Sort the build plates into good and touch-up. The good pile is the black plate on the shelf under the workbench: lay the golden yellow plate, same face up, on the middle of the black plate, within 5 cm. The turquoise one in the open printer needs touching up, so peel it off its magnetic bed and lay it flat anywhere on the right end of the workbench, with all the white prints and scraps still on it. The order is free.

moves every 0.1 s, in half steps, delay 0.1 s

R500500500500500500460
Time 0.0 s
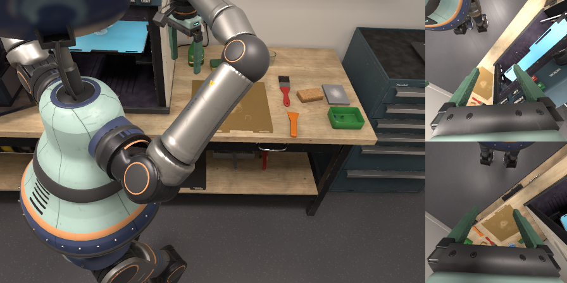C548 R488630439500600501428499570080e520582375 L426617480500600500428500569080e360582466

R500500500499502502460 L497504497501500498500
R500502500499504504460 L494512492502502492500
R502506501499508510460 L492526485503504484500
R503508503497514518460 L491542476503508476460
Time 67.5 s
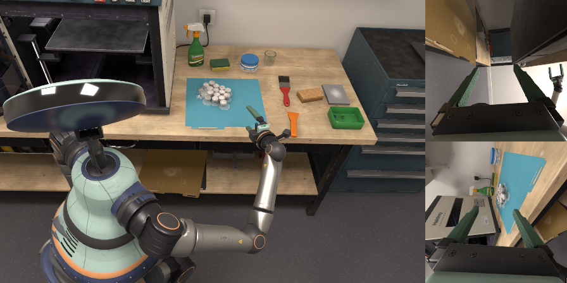C548 R545712475473524593506597477080e541730359 L424830470589505546504400502080e364757458

hold
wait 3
R499500502
hold
hold
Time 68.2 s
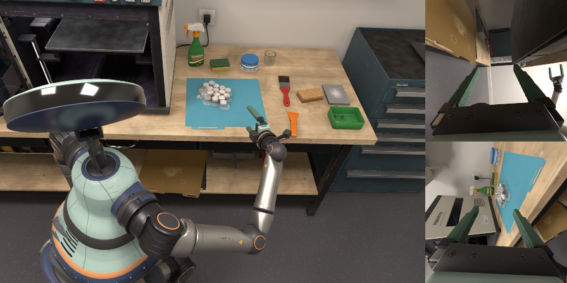C548 R545712475472524593507597477080e541730359 L424830470589505546504400502080e364757458

hold
hold
hold
hold
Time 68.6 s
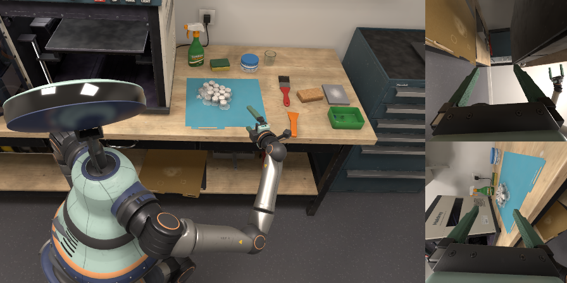C548 R545712475472524593507597477080e541730359 L424830471589505546504400502080e364757458

hold
hold
hold
hold
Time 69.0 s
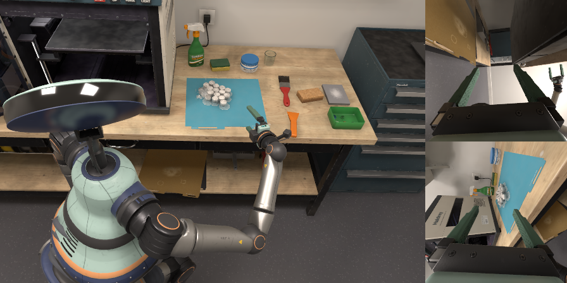C548 R545712475472524593507597477080e541730359 L424830471589505546504400502080e364757458

done
